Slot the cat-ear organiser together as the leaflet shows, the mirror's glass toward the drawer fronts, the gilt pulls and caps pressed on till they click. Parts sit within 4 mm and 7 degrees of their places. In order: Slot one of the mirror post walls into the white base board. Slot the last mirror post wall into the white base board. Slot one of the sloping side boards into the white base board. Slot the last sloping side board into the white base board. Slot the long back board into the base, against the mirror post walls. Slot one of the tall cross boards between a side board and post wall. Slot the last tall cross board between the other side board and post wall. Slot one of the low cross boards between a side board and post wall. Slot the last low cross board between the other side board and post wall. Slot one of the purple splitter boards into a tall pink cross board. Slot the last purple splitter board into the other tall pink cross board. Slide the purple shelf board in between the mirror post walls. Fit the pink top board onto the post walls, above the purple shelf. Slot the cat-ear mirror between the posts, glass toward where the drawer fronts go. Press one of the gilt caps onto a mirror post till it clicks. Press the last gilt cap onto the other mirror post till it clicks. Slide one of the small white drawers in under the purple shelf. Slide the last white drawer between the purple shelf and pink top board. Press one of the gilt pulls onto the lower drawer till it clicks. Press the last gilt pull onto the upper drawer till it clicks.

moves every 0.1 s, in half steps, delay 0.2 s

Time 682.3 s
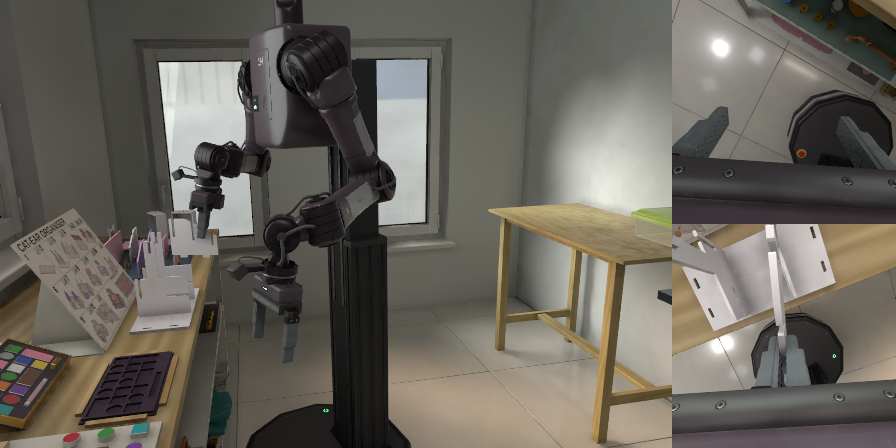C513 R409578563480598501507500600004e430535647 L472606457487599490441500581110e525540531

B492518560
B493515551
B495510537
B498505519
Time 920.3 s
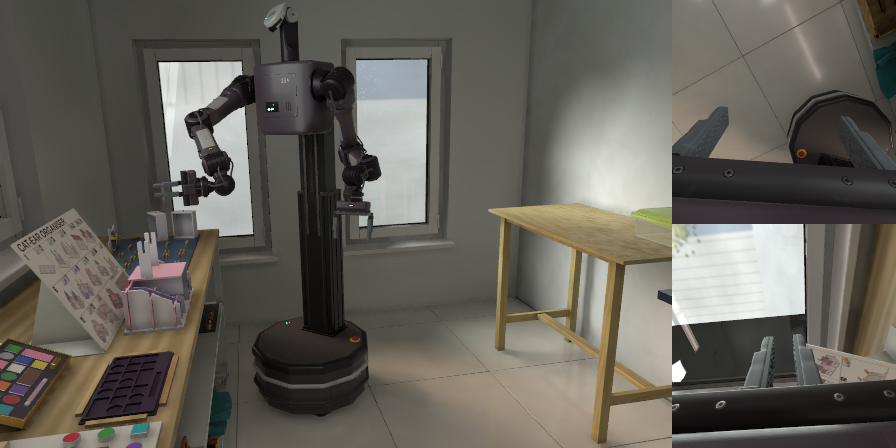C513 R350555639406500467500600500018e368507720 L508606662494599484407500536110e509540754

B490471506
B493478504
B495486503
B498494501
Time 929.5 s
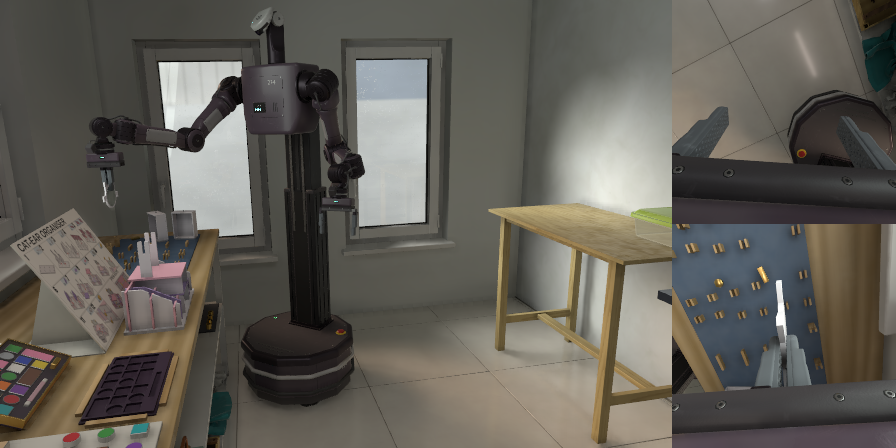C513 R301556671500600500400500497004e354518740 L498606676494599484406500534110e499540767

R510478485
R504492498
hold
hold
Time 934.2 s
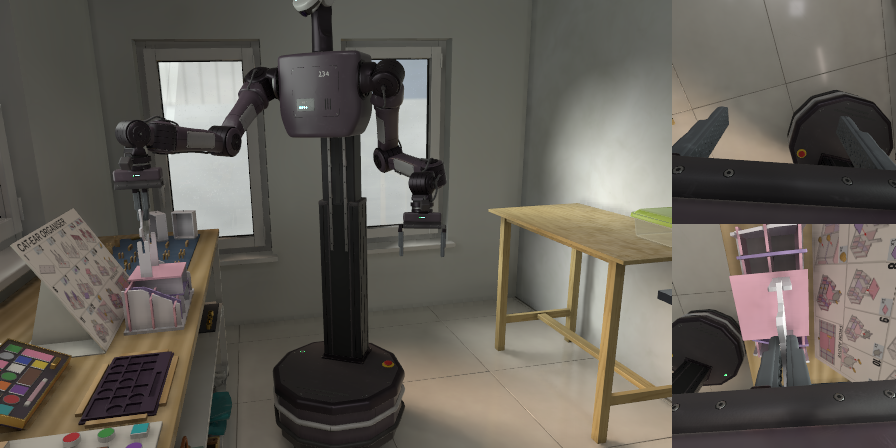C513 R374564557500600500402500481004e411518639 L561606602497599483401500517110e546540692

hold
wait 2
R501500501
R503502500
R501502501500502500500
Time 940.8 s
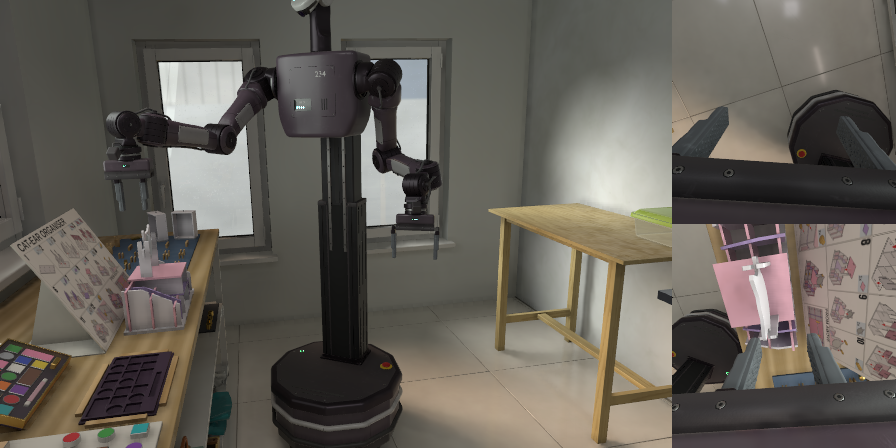C513 R358557567500600501400500491045e401517645 L549606595495599484403500526110e541540686

B514478434
B512479439
B510483450
B508488463
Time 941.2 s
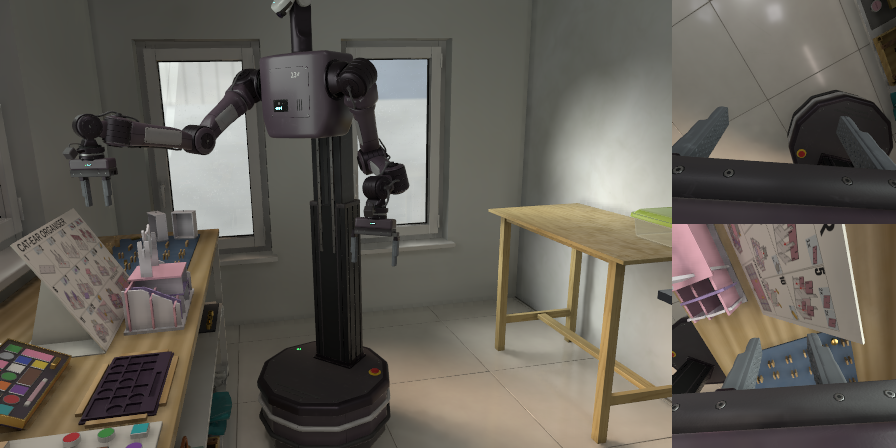C513 R324558595501600500401500511045e383517662 L517606585493599485410500544110e528540675

B504494480
hold
hold
hold
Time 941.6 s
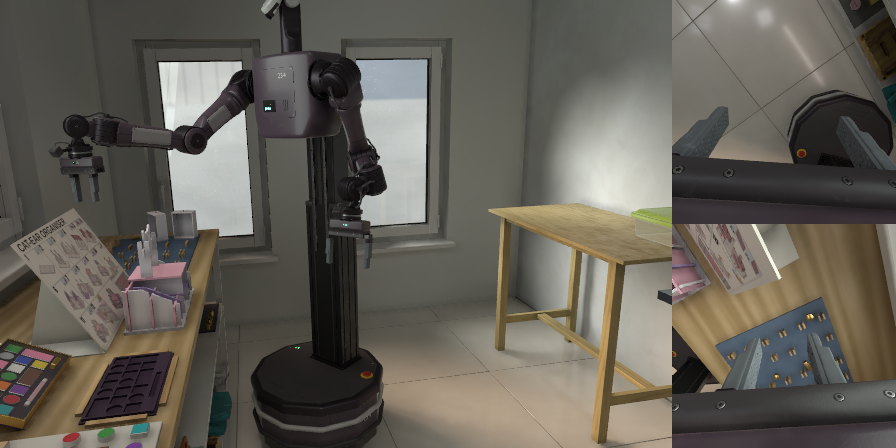C513 R313558607501600500402501518045e377517669 L505606583492599485414501551110e523540672

hold
hold
hold
hold
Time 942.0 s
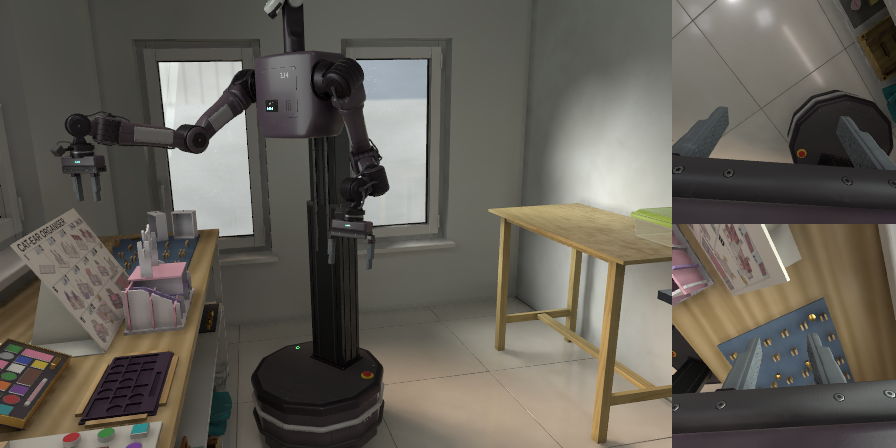C513 R315558606500600500402500518045e377517669 L506606583492599485414500550110e523540672

hold
hold
hold
R501514518500508500500
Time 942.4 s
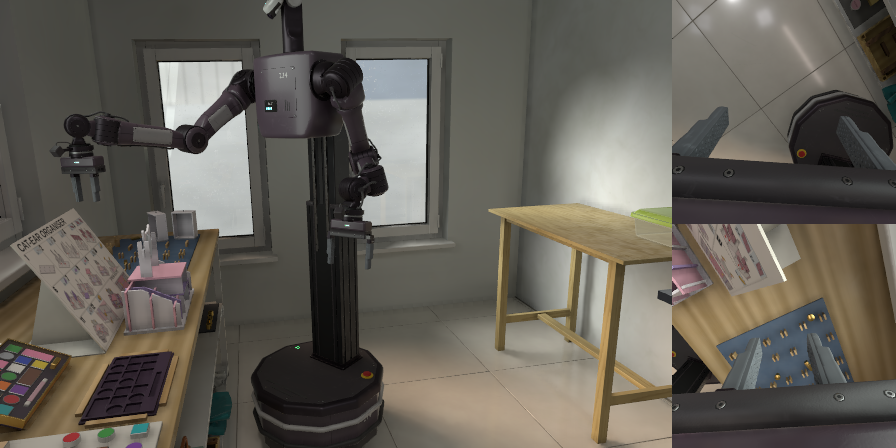C513 R315558606500600500402500518045e377517669 L506606583492599485414500550110e523540672

R500532537500516500500
R496552555500526500500
R496564566500532500500
R497572573500536500500
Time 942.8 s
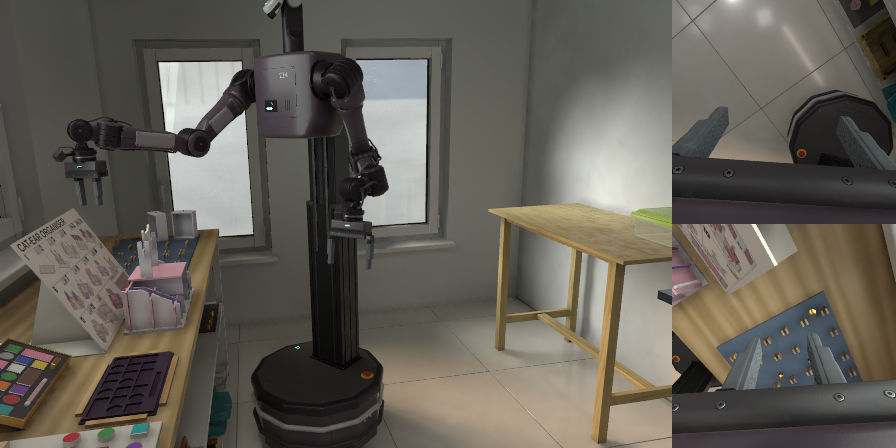C513 R314564613500600500404500529045e379522674 L506606583492599485414500550110e523540672

R497572575500538500500
R496574576500538500500
R499576575500536500500
R499574575500536500500
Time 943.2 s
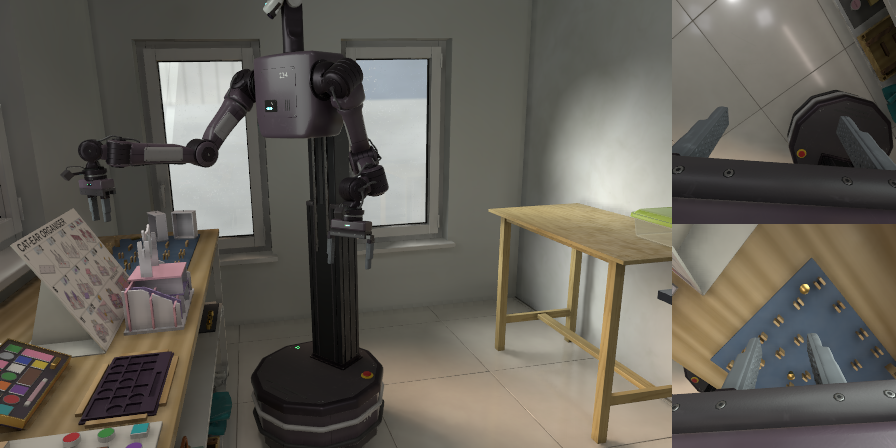C513 R313581629501600500416501555045e383532683 L506606583492599485414500550110e523540672

R497574575502538501500
R497574575502538501500
R497574573499536502500
R497572573499536502500
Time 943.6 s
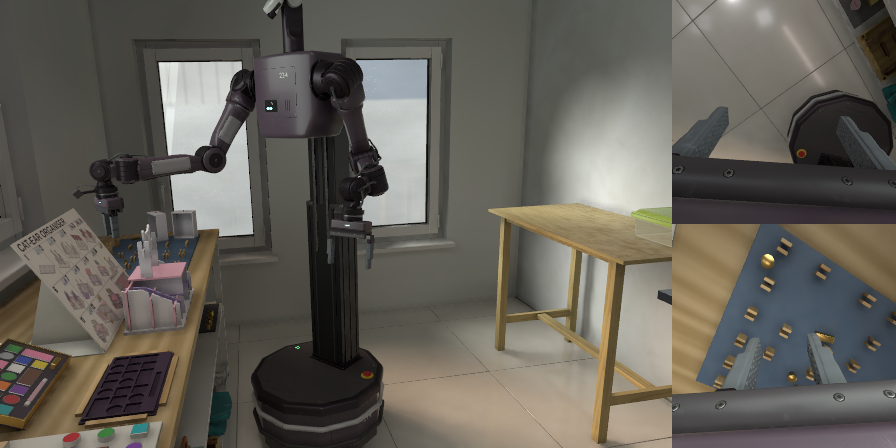C513 R312595643501600500432500574045e387536688 L506606583492599485414500550110e523540672

R499568569502534501500
R499552554502526501500
R500536537500518500500
R500520522499510502500
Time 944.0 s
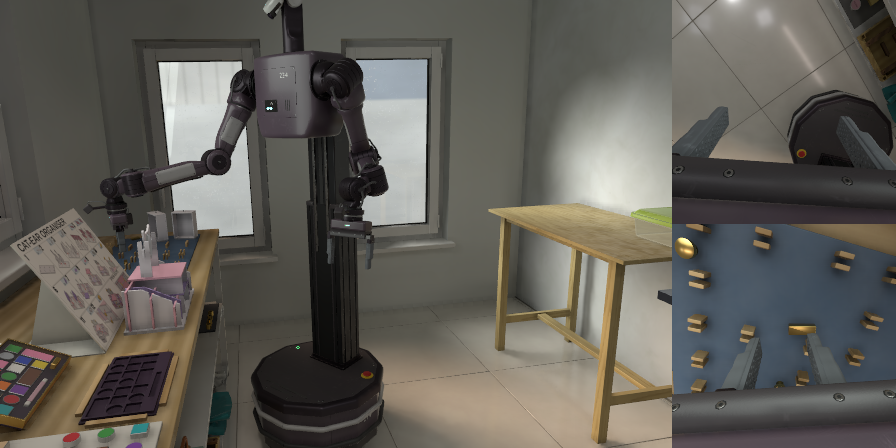C513 R311611658501600500454500589045e391539690 L506606583492599485414500550110e523540672

R501510513499506502500
R501502507
hold
hold
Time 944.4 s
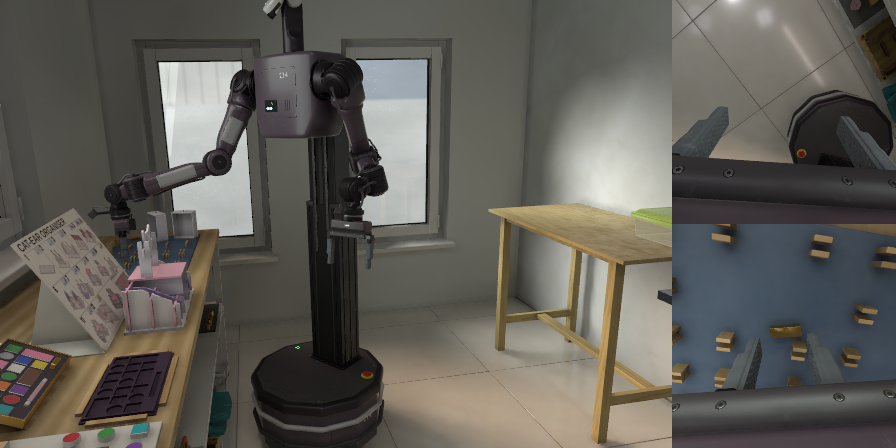C513 R311616663500600500461500592045e392540691 L506606583492599485414500550110e523540672

hold
hold
R500498500
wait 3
R497510501
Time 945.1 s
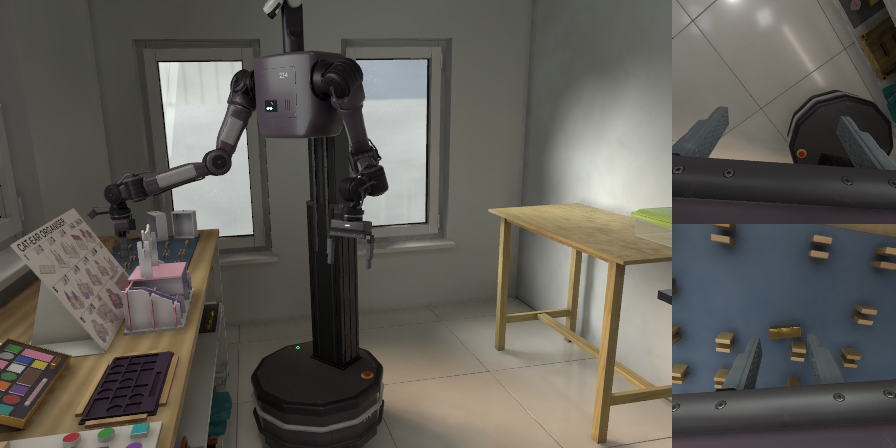C513 R311616663500600500461500592045e392540691 L506606583492599485414500550110e523540672

R497522501
R499524502
R499522502
R499520502
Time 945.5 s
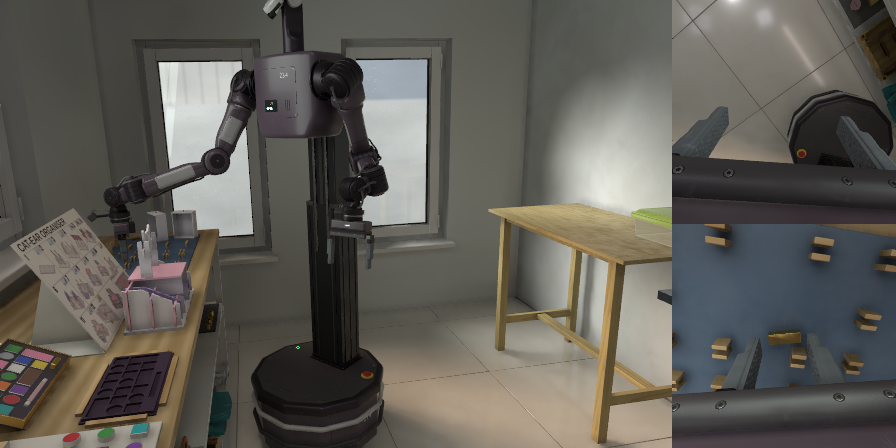C513 R310620663500600500461500592045e390539690 L506606583492599485414500550110e523540672

R502518501
R504510502
hold
R502498501
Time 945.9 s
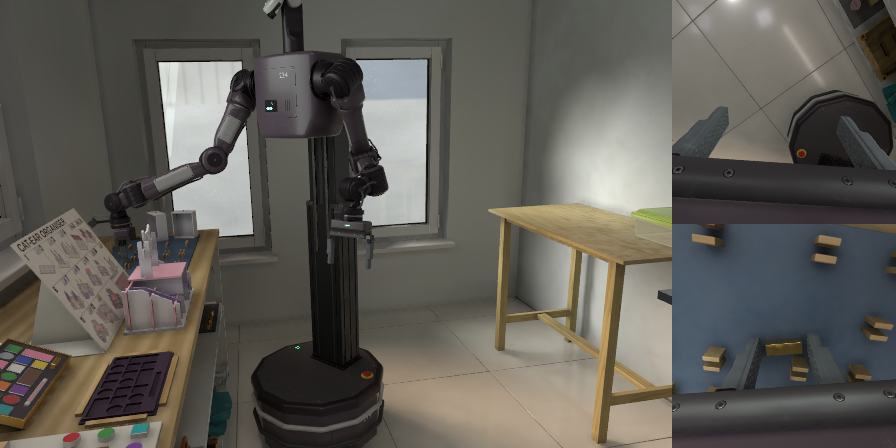C513 R310624663500600500461500592045e389538689 L506606583492599485414500550110e523540672

R502498501500500500460
R502498501500500500460
R502498501500500500460
R502498501500500500460
R502498501500500500490
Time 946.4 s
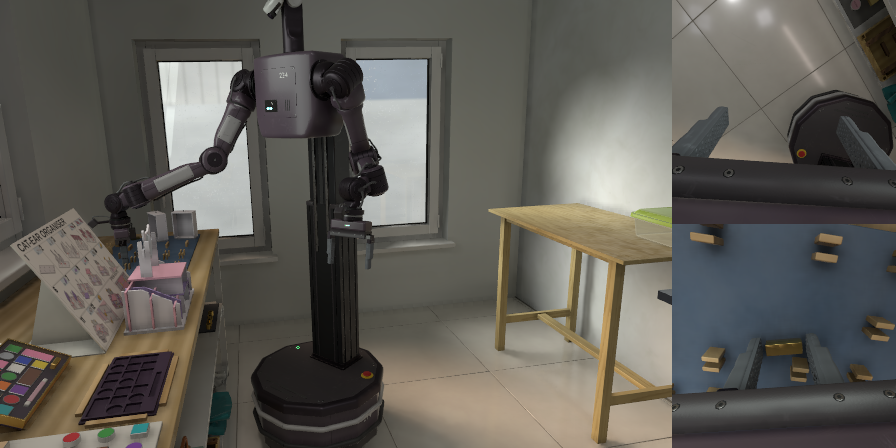C513 R310624663500600500461500592035e389538689 L506606583492599485414500550110e523540672

R502498501500500500490
R502496501500500500490
R502482501
R502468501
R502460501
R502460501
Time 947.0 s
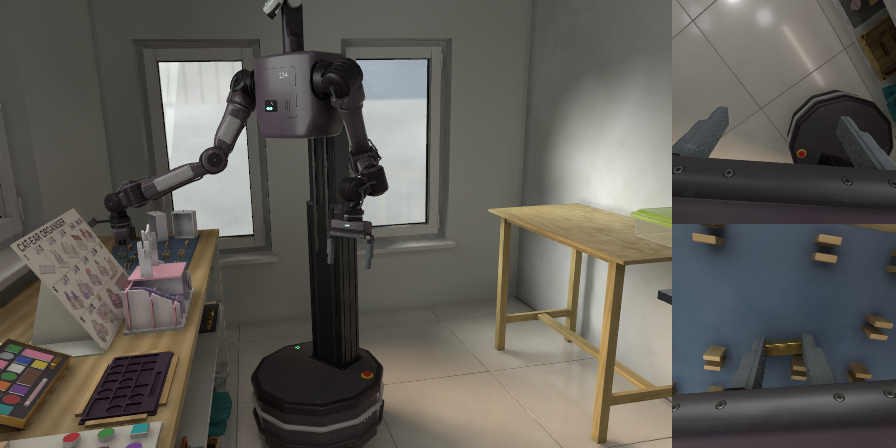C513 R310621663500600500461500592035e390539690 L506606583492599485414500550110e523540672

R501474503
hold
hold
hold
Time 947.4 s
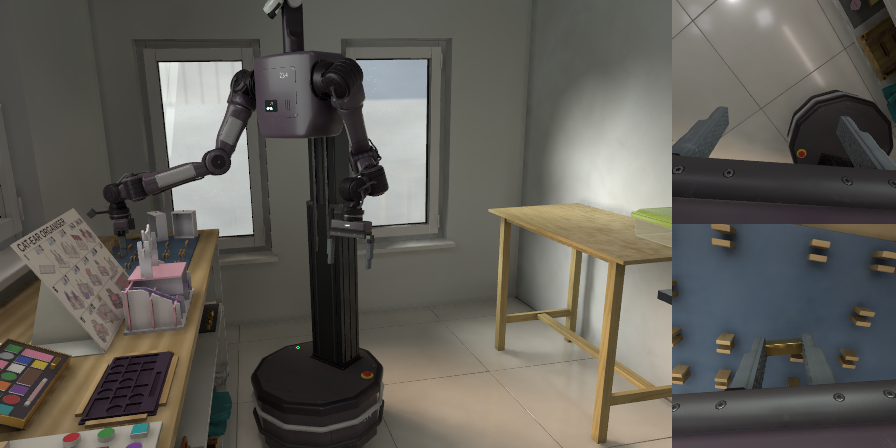C513 R310615663500600500461500592035e391539691 L506606583492599485414500550110e523540672

R504482486500492500500
R504462469500482500500
R507444453500474500500
R507432442500468500500
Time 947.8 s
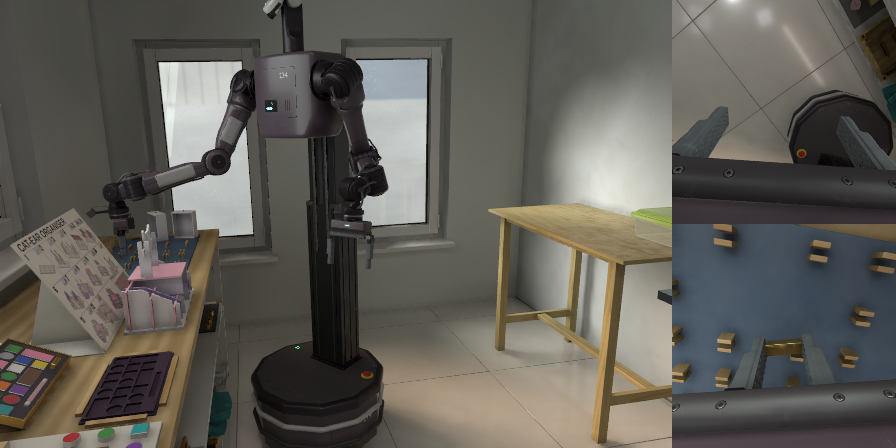C513 R310612660500600500457500590035e391539691 L506606583492599485414500550110e523540672

R508424436501464498500
R508420434501462498500
R507420431500462500500
R509422432500462500500
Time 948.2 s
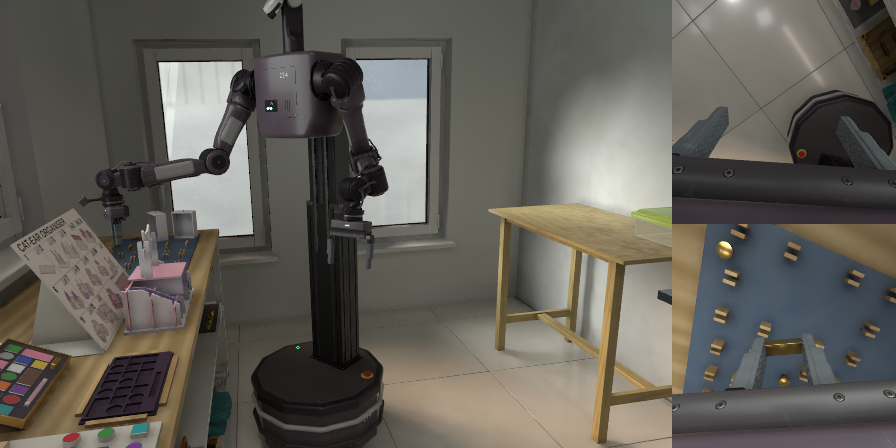C513 R312597647501600501436500577035e388537690 L506606583492599485414500550110e523540672

R508420434501462498500
R508420434501462498500
R507420431500462500500
R509422432500462500500
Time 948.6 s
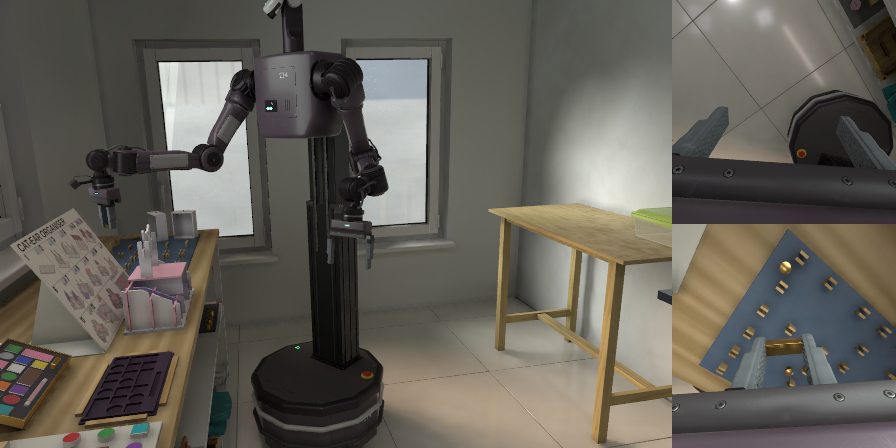C513 R313580632501600502416500555035e383532685 L506606583492599485414500550110e523540672

R508424436500464500500
R508428440498466499500
R507442453499472497500
R505458467500482500500
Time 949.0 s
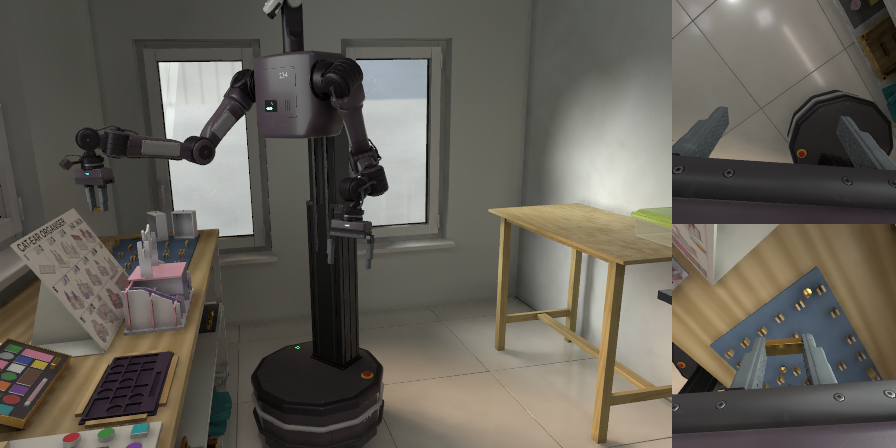C513 R314564617500600502404499529035e378524676 L506606583492599485414500550110e523540672

R503478484500490500500
hold
R501498503
hold
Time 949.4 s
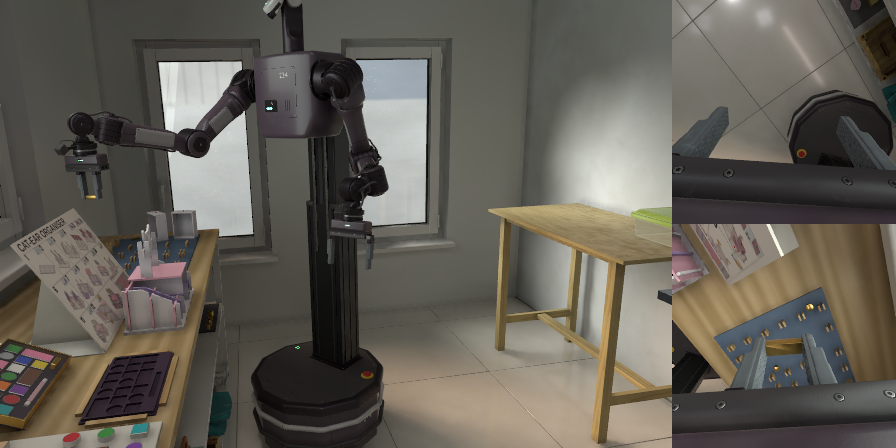C513 R315556611501600503401500517035e377520672 L506606583492599485414500550110e523540672

B500501501
B500505509
B501514525
B502523542
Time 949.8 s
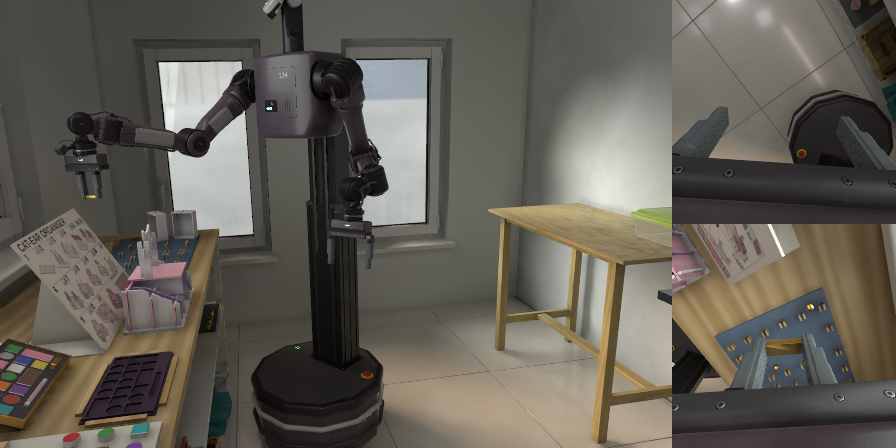C513 R315556610501600502401500517035e378520671 L506606583492599485413500550110e524540672

B502531554
B501536563
B501537565
B501536563
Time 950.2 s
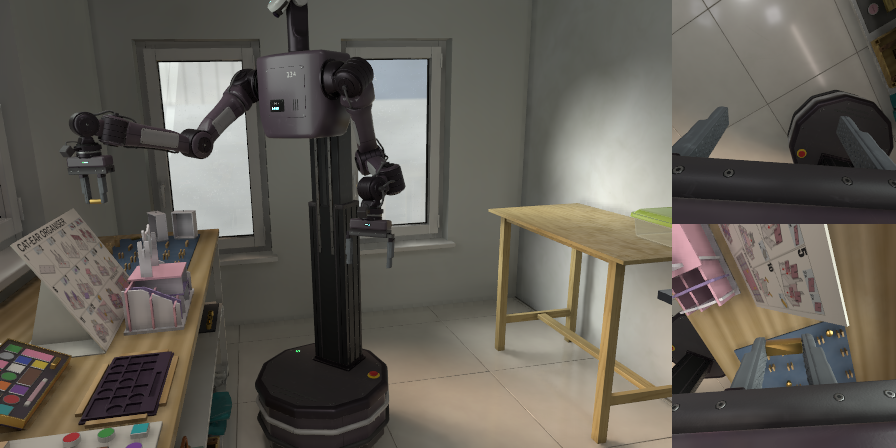C513 R336557582501600502400501503035e392520648 L528606581494599484407500538110e535540671

B501531555
B500524543
B500515527
B500505511
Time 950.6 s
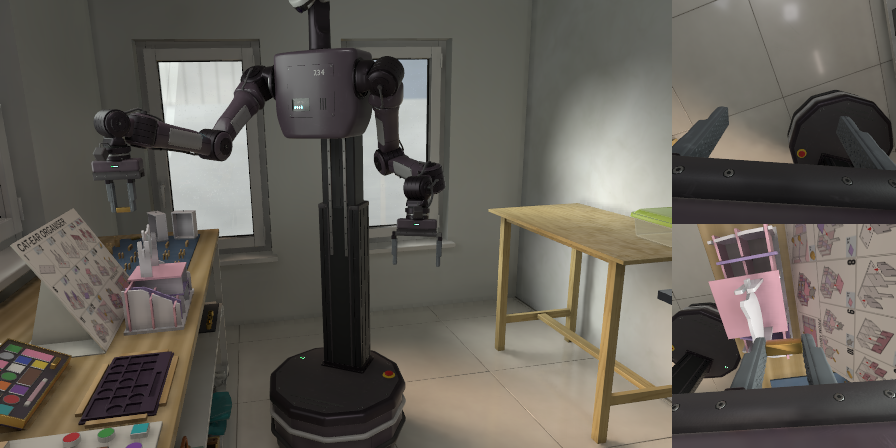C513 R370556549499600503401500485035e410520626 L560606583496599483402500520110e548540673

hold
hold
hold
hold
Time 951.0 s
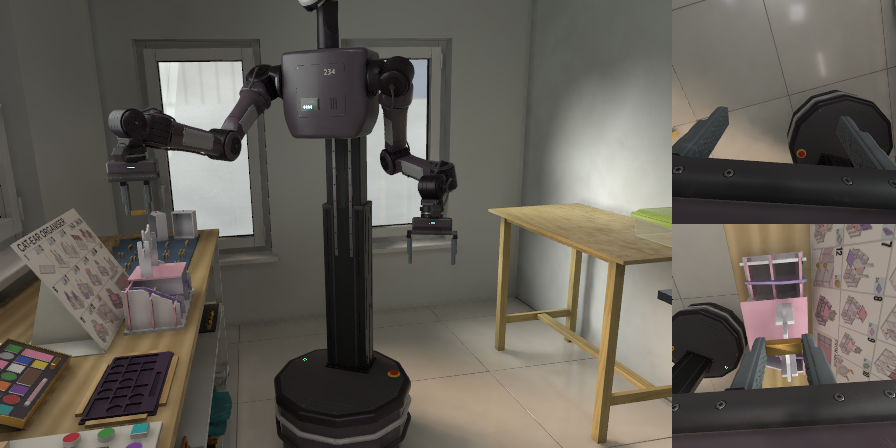C513 R375556545500600502402500482035e412520624 L564606584497599483402500517110e549540674

hold
hold
hold
hold
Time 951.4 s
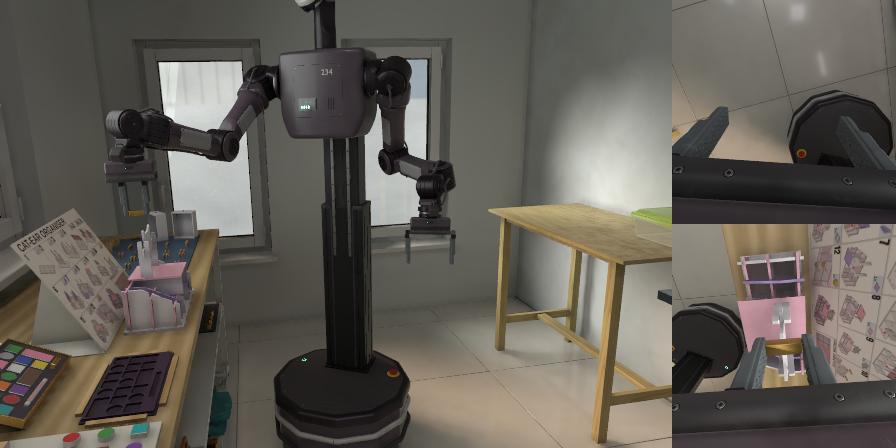C513 R376556544500600502402500482035e412520623 L564606584497599483401500517110e549540674

R500516503
R501532501
R504548501
R504554501
